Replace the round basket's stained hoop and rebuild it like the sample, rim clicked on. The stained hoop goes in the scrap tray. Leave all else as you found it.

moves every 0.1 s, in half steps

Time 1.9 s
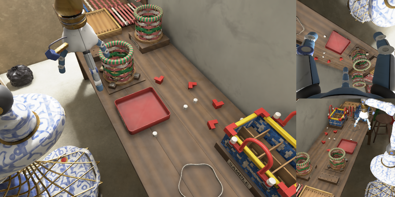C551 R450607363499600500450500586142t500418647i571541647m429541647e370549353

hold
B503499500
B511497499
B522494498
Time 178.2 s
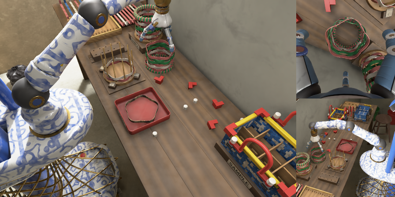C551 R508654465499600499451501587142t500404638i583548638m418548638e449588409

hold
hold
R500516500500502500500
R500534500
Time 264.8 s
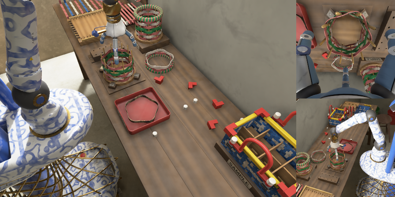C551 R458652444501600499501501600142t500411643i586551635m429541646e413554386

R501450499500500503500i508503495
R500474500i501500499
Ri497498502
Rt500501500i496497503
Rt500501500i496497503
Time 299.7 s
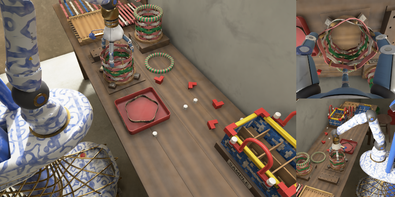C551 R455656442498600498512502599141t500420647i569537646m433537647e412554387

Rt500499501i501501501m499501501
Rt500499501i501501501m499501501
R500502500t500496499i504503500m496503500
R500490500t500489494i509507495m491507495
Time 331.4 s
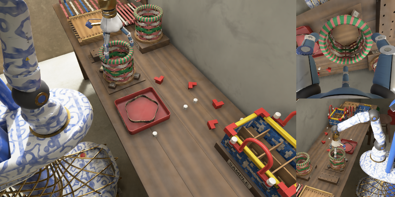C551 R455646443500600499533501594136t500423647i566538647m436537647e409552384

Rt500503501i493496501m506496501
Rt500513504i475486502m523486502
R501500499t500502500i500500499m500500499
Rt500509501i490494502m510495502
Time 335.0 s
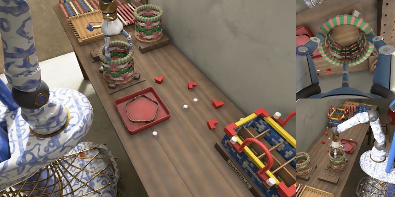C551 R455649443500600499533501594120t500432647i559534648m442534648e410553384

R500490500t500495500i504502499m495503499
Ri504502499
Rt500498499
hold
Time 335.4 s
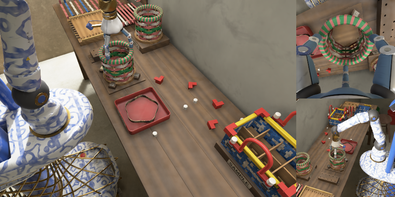C551 R455648443500600499533501594129t500427647i563536647m437536647e409553384

hold
Rt500495500i505503500m496502500
Rt500490499i509505499m491505499
Rt500486496i513508496m487507496
Rt500483492i514508492m485509492
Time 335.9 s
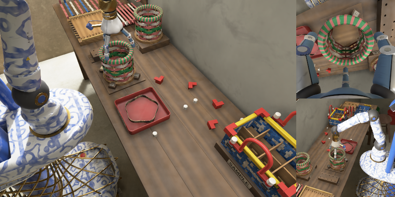C551 R455648443500600499533501594142t500418646i571541646m429541646e409553384

Rt500486492i512507492m488507492
hold
hold
hold
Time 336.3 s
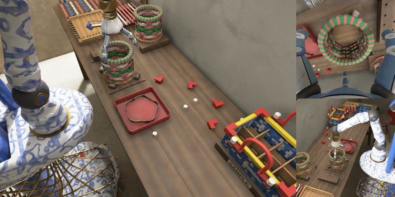C551 R455648443500600499533501594142t500404637i582548638m417548638e409553384

hold
hold
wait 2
R500514500
R500530500
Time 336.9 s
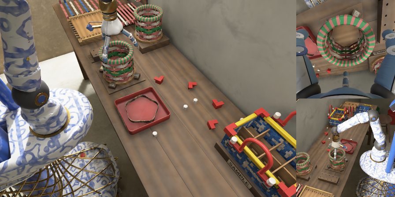C551 R455650443500600499533501594142t500404637i583548638m417548638e410553385

R500532500
R499524499
R500514500
hold
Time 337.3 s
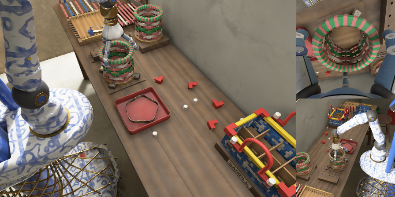C551 R455654443500600499533501594142t500404637i583548638m417548638e411554387

hold
Rt500502502i498499502m503498502
Rt500508506i494496506m507496506
Rt500512508i490494508m510494508
Rt500512507i489493507m510494507
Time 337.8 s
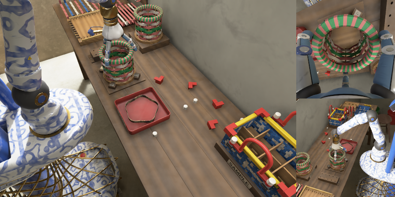C551 R455654443500600499533501594142t500412644i577544643m422545643e411554387

Rt500511504i487492504m507496503
Rt500500499i494496503m507496503
Rt500506501i486492505m515491506
Rt500512504i478488508m524486509
Rt500515505i475487508m526486509
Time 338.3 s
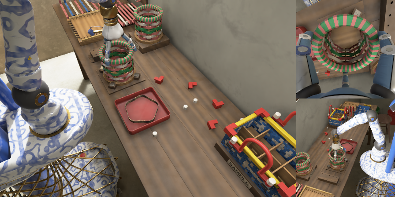C551 R455654444500600499533501594142t500414644i574542644m424543644e411553386

Ri476487508
Rm525487508
hold
hold
R499498499
hold
R499498499
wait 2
Rt500507503i488493505m512493505
Rt500499500i500500501m500500501
Rt500499499i501500499m499500499
Rt500499499i501501499m499501499
R500498500t500498499i501500499m499500499
Rt500497498i502501498m498501498
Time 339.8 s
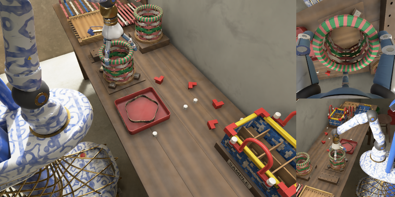C551 R455654443500600499533501594142t500412643i577544643m422545642e411553386

Rt500492495i507504495m494504495
hold
Ri505503496m497503497
Rm499501499
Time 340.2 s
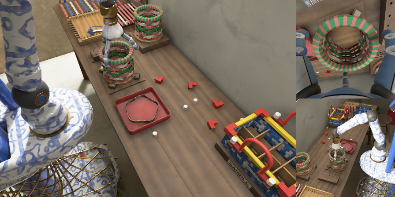C551 R455654443500600499533501594142t500404638i583548638m417548638e411553386

hold
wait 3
R500484500
R500466500
R499456499
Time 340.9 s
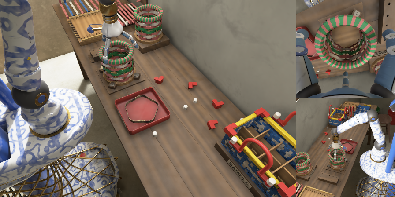C551 R455650443500600499533501594142t500404638i583548638m417548638e410553385

R499452499
R500452500
R501454499
R501458499501500499500
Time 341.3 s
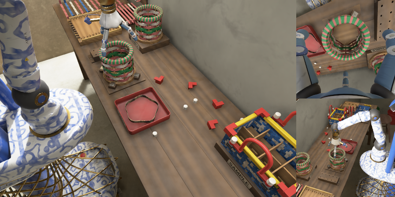C551 R455640443500600499533501594142t500404638i583548638m417548638e408552382

R500464500
R499478501
hold
hold
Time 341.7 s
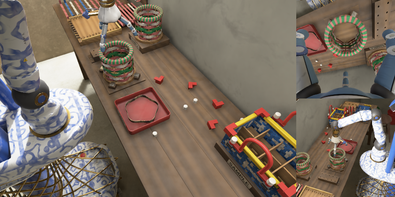C551 R455635443500600500533500594142t500404638i583548638m417548638e407551380

hold
hold
hold
hold
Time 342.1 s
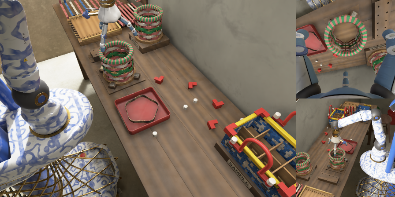C551 R455635443500600500533500594142t500404638i583548638m417548638e407551380

hold
hold
hold
hold
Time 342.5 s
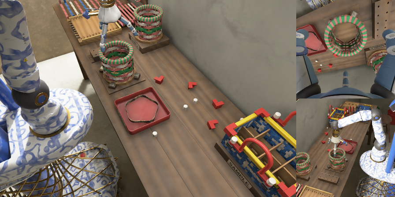C551 R455635443500600500533500594142t500404638i583548638m417548638e407551380

done
